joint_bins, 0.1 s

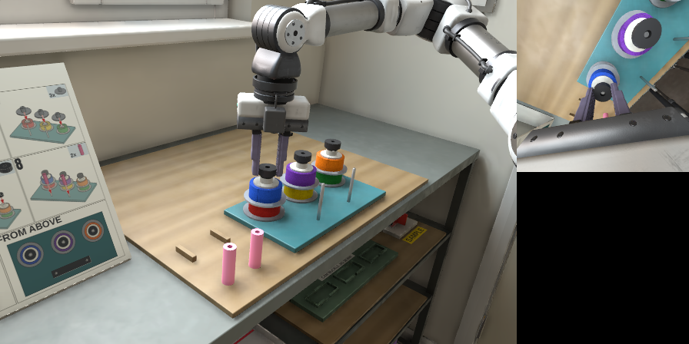R joints 42 109 -86 122 109 -84 124, 612 148 105, 0 0 -100, -70 -72 0, 29. Torso joints 556. Base. Camera 185 676 404, 59 -70 -41, -74 -67 7

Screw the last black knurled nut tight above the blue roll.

128 128 128 128 128 128 128 44 128 128 128 128
